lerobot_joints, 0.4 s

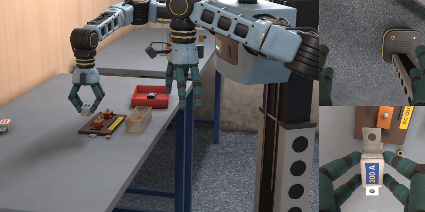R joints 97 20 -107 74 101 -78 -110, 548 -90 952, 0 0 -100, -95 32 0, 24, tips 19 -20 130, 19 21 130, -19 21 130, -19 -20 130. L joints 102 86 -80 121 -77 109 -53, 363 361 1105, 0 0 -100, 0 -100 0, 112, tips 19 66 131, 19 -66 131, -19 -66 131, -19 66 131. Torso joints 721. Base. Camera 713 1545 1466, -23 -93 -30, -97 24 0
{"right_j1.pos": 97.0, "right_j2.pos": 20.3, "right_j3.pos": -107.4, "right_j4.pos": 73.5, "right_j5.pos": 100.6, "right_j6.pos": -77.6, "right_j7.pos": -110.3, "right_grip.pos": 22, "right_thumb_x.pos": 18.5, "right_thumb_y.pos": -19.8, "right_thumb_z.pos": 130.1, "right_index_x.pos": 18.6, "right_index_y.pos": 20.5, "right_index_z.pos": 130.4, "right_middle_x.pos": -18.6, "right_middle_y.pos": 20.5, "right_middle_z.pos": 130.2, "right_ring_x.pos": -18.6, "right_ring_y.pos": -19.9, "right_ring_z.pos": 130.2, "left_j1.pos": 102.4, "left_j2.pos": 86.3, "left_j3.pos": -80.0, "left_j4.pos": 121.0, "left_j5.pos": -77.4, "left_j6.pos": 108.7, "left_j7.pos": -53.2, "left_grip.pos": 100, "left_thumb_x.pos": 18.6, "left_thumb_y.pos": 66.1, "left_thumb_z.pos": 131.0, "left_index_x.pos": 18.6, "left_index_y.pos": -66.1, "left_index_z.pos": 131.1, "left_middle_x.pos": -18.6, "left_middle_y.pos": -66.1, "left_middle_z.pos": 131.1, "left_ring_x.pos": -18.6, "left_ring_y.pos": 66.1, "left_ring_z.pos": 131.0, "t1.pos": 721.1, "forward.pos": 0.0, "left.pos": 0.0, "turn_left.pos": 0.0}

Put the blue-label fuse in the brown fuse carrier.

{"right_j1.pos": 99.8, "right_j2.pos": 36.7, "right_j3.pos": -109.3, "right_j4.pos": 92.7, "right_j5.pos": 97.1, "right_j6.pos": -76.2, "right_j7.pos": -103.0, "right_grip.pos": 8, "right_thumb_x.pos": 18.5, "right_thumb_y.pos": -7.5, "right_thumb_z.pos": 126.0, "right_index_x.pos": 18.6, "right_index_y.pos": -1.5, "right_index_z.pos": 120.8, "right_middle_x.pos": -18.6, "right_middle_y.pos": -0.7, "right_middle_z.pos": 121.5, "right_ring_x.pos": -18.6, "right_ring_y.pos": 1.2, "right_ring_z.pos": 122.1, "left_j1.pos": 102.4, "left_j2.pos": 86.4, "left_j3.pos": -80.0, "left_j4.pos": 121.0, "left_j5.pos": -77.4, "left_j6.pos": 108.6, "left_j7.pos": -53.3, "left_grip.pos": 100, "left_thumb_x.pos": 18.6, "left_thumb_y.pos": 66.1, "left_thumb_z.pos": 131.0, "left_index_x.pos": 18.6, "left_index_y.pos": -66.1, "left_index_z.pos": 131.1, "left_middle_x.pos": -18.6, "left_middle_y.pos": -66.1, "left_middle_z.pos": 131.1, "left_ring_x.pos": -18.6, "left_ring_y.pos": 66.1, "left_ring_z.pos": 131.0, "t1.pos": 721.4, "forward.pos": 0.0, "left.pos": 0.1, "turn_left.pos": 0.0}
